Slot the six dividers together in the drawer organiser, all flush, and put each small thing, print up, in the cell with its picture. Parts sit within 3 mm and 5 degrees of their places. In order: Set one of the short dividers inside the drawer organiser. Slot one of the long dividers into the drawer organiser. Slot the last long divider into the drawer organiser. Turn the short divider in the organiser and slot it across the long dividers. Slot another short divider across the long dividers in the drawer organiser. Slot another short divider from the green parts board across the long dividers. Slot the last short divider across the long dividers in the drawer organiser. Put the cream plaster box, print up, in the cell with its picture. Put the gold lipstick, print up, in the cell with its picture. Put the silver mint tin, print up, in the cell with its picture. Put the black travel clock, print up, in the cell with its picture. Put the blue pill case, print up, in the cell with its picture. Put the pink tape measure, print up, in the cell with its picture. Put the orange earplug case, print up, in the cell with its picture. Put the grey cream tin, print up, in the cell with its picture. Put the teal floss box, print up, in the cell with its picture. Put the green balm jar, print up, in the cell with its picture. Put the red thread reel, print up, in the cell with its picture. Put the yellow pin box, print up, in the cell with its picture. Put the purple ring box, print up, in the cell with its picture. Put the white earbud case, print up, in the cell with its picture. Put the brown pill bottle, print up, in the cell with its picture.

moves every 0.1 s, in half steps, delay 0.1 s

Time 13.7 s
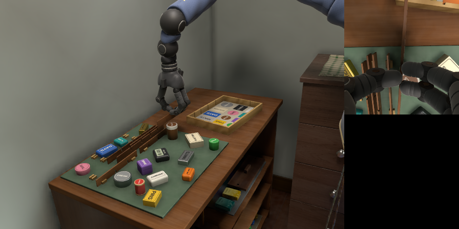C524 R497625535500600501580501440000t500489659i515509659m485509659e580488586

R603498600501504496500e603504574
R603496600501504496500e609506569
R603496600502504498500e613512567
R596498593502504498500e607512557
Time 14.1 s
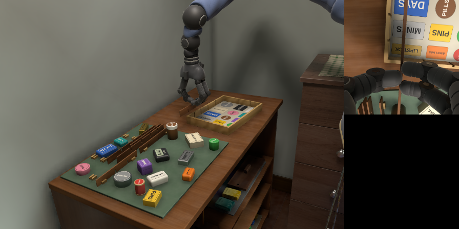C524 R520625557501600502578500437000t500489659i515509659m485509659e604488602

R589502586502504498500e600516548
R570514567502504498500e579538545
R551532547e555570547
R535542531e534578540
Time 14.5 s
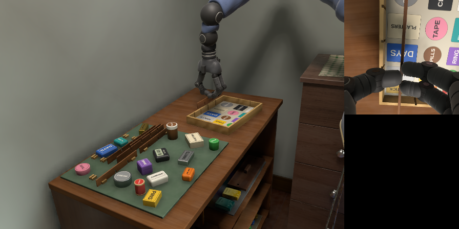C524 R538626575501600502576501435000t500489659i515509659m485509659e626493613

R519534518e518558526
R507518505e506534513
Re501516506
hold
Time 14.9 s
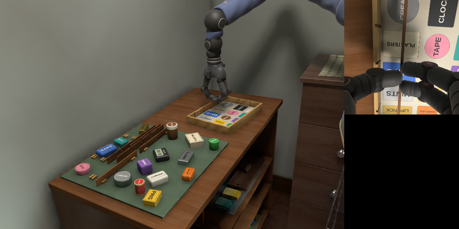C524 R543634580502600502576500435000t500489659i515509659m485509659e631504619

hold
hold
R500508498503500506500e509522509
R499518496504500512500e521540517
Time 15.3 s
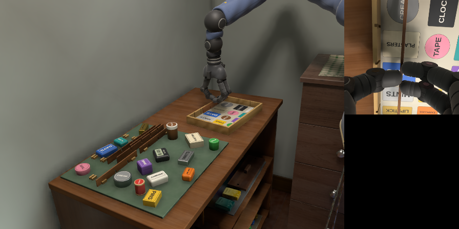C524 R543634580501600502576501435000t500489659i515509659m485509659e631505619

R499528496504500512500e523550521
R498528498501500508500t500509494i500495498e512544514
R500526498501498504500e508538511
R499518496e505532509
